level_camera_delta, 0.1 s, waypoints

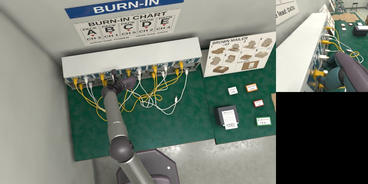R -50 1377 372, -9 78 62, 100 9 3, 1, tips 13 37 123, 15 61 125, 7 45 63, -10 43 56, -22 41 51. Base. Camera 1581, 0 98 19, 100 0 0

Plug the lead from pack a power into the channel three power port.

R497499509501499500499t505528487i506469485m500500500r500499500l500500500 B500500500
